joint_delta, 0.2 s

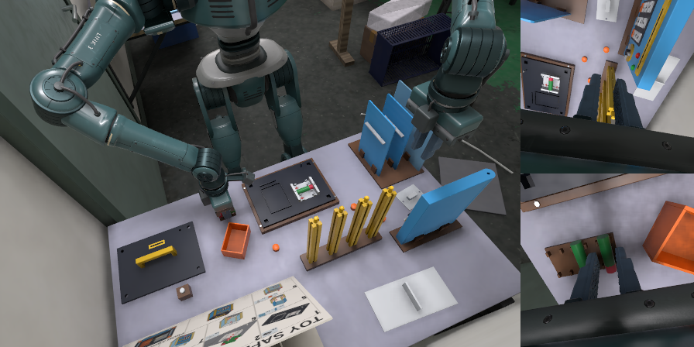R joints 83 42 -125 101 -106 52 -23, 398 -216 27, 0 0 -100, 100 0 0, 22. L joints 103 28 -109 69 105 -81 130, 575 189 277, 1 -1 -100, 100 4 1, 18. Torso joints 472. Base. Camera 843 -202 768, -57 13 -81, 35 93 -10

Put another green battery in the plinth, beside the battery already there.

R491495500491495494500500
